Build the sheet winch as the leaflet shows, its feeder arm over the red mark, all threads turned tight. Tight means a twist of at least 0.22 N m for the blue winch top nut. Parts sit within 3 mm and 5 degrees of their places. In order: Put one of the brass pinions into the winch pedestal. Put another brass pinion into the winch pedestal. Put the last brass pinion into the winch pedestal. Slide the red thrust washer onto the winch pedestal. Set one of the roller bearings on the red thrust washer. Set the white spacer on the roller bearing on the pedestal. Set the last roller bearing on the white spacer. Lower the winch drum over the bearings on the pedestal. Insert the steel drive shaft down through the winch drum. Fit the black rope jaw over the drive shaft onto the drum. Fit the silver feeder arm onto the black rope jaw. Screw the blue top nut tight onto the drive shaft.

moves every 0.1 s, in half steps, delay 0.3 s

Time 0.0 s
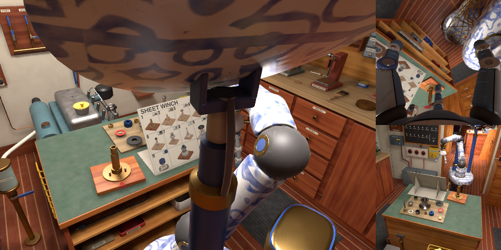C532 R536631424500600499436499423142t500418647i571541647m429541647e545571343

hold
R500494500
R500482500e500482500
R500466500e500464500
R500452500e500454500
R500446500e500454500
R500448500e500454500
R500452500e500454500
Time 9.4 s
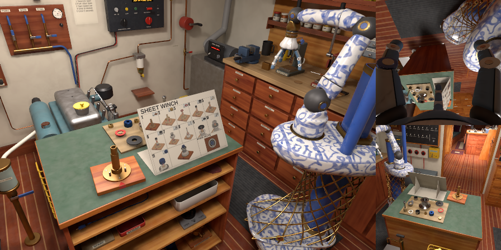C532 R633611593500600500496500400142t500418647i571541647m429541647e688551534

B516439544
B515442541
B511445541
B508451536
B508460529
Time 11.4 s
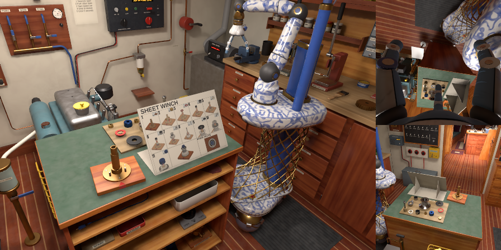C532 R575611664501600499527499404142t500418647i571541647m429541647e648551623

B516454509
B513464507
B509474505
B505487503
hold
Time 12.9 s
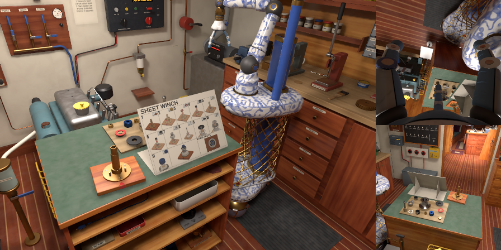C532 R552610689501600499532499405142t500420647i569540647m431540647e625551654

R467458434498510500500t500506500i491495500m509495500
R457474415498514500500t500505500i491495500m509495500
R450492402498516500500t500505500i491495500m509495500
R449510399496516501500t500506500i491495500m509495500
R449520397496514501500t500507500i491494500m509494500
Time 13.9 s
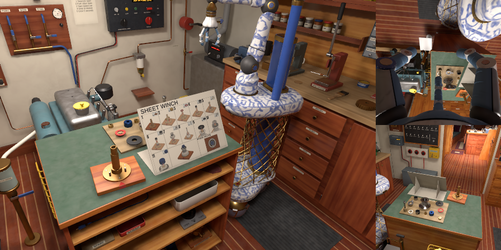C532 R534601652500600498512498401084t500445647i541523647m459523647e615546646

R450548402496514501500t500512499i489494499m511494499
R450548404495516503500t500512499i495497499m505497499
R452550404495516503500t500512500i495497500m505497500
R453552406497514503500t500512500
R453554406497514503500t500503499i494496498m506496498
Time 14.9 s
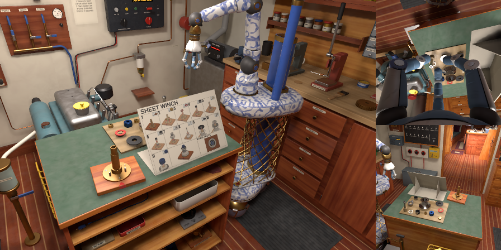C532 R509624602498600495484495401019t500477644i512507642m488507642e588543628

R454562412497514503500
R454564412497514503500t500498501
R454566412496516501500
R456568413496514501500
R457568417497514503500
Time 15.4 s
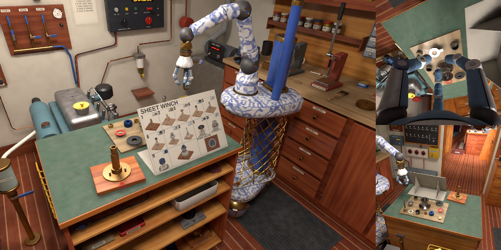C532 R498639579497600494472494404033t500475646i521512646m479512646e571549614

R457570417497514503500
R457572417497514503500
R458576419497514503500
R461578425497512503500
R464578430496512501500e466572446
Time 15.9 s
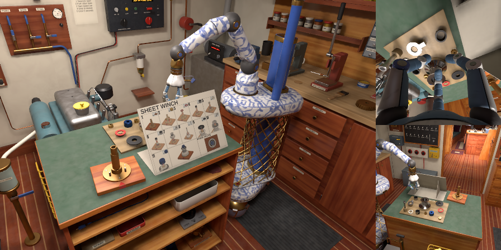C532 R487656557497600493460492409035t500475647i522513646m478512647e556561598

R469574441496510501500
R476566458498508502500
R483556471498506502500
R491540486
R495526495
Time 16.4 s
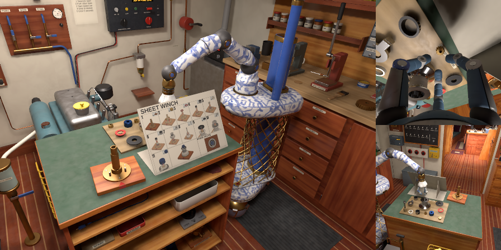C532 R478675539496600492450491414035t500475647i522513646m478513647e545580584

R498514498
hold
hold
hold
R503508505
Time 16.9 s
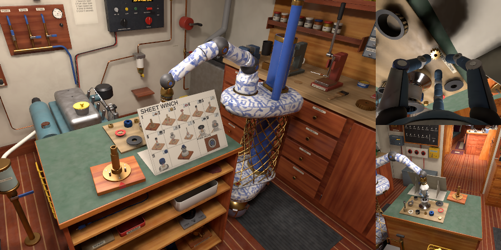C532 R476683536495600491448490415035t500475647i522513646m478513647e542588580

R506518509
R506532507498502502500
R503542503
R500538502500500500500
R500526502
R500512500
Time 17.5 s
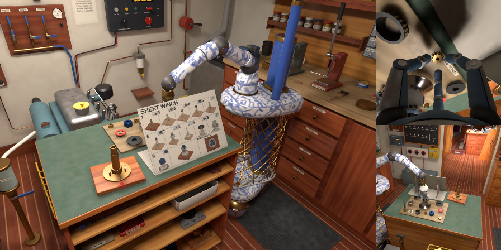C532 R477687537494599491448489415035t500475647i522513646m478513647e542587580

hold
Rt500503500i498499500m502499500
Rt500508500i493496500m507496500
Rt500512500i490494500m510494500
Rt500502499i498499499m502499499
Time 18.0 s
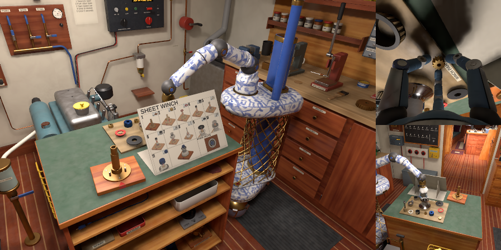C532 R477691537494599491448489415035t500475647i522513646m478513647e541590580

Rt500504497i494496496m506497496
Rt500507495i489493493m511493493
Rt500510495i487492493m513492493
Ri487493494m512493494
Rt500509496m512494494
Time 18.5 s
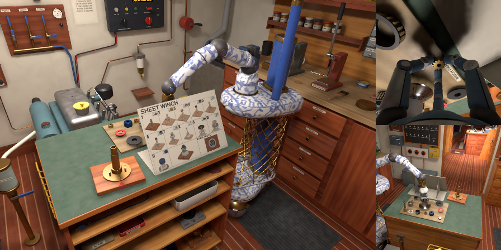C532 R477691537494599491448489415024t500481646i517510646m483510646e541590580

hold
Ri488493494
hold
R500494502
R503482503
R509468514500504500500
R517458531502506500500
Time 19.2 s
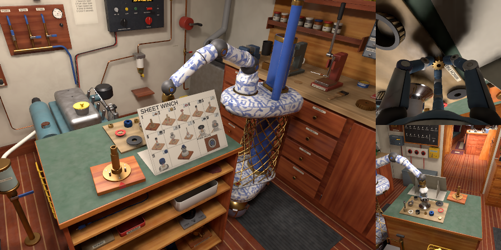C532 R477691537494599491448489415022t500482645i517510646m483509646e541590580

R528450553502508498500
R538448570502510498500
R547450582503512495500m513495494
R550452587503514495500
R550456587503514495500
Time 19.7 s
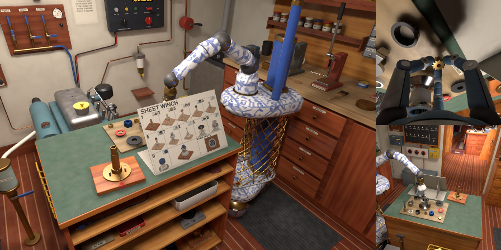C532 R480682543494599491445490417022t500482645i517510646m483509646e545580583

R551458591505514497500
R551460591505514497500
R553462591505514495500
R553464593505514495500
R553466593505514495500
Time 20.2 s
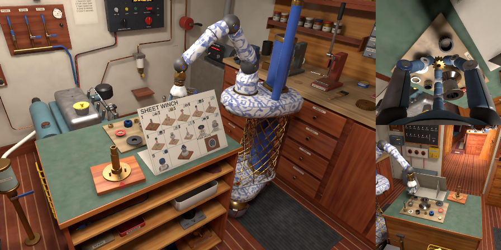C532 R493670565496600494435492424022t500482645i517510646m483509646e557562596

R551466593503514497500
R549468592503512497500
R547470586505512497500
R543474577505512495500
R534480564503510497500
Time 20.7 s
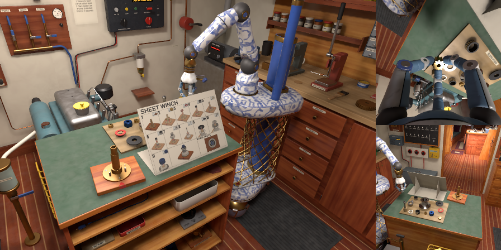C532 R506660588497600497426496432022t500482645i517510646m483509646e570550611

R526486552503508497500
R517490533
R511494520
R504498509502502500500
hold
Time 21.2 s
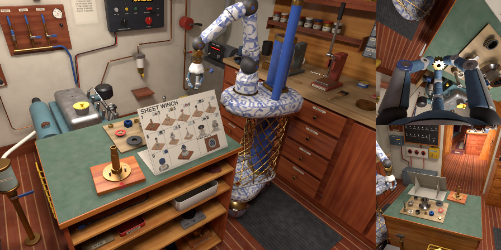C532 R516654606499600499421498439022t500482645i517510646m483509646e582544623

hold
hold
hold
R500504500
hold
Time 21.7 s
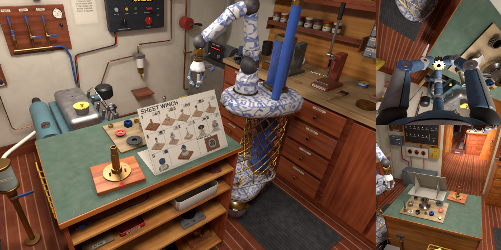C532 R518652609500600500420500440022t500482645i517510646m483509646e583544624

R500504500
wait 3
B499503500
B497508499
B496515498
B494520497
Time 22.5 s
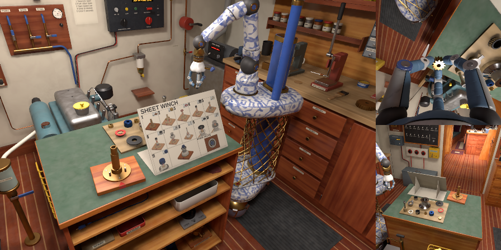C532 R518652609500600500420500441022t500482645i517510646m483509646e583544624

B492525496
B490530495
B490535495
B489539495
B488542494
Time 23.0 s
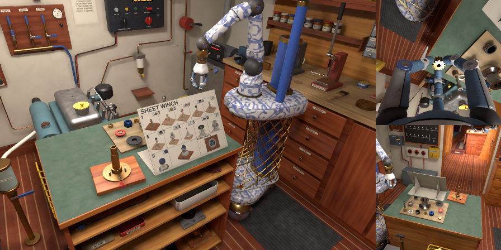C532 R524652602500600500419500441022t500482645i517510646m483509646e588544618

B486544493
B486544493
B486544494
B487544494
B487543494
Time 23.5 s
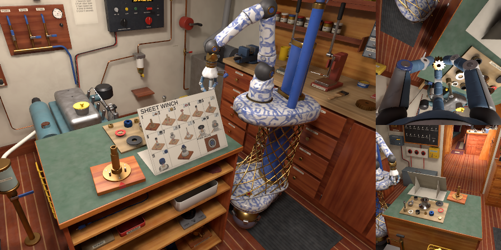C532 R536652586500600500418500443022t500482645i517510646m483509646e600544601

B488542494
B488538494
B490534495
Ri488492493m513495494 B491530495
B492526496
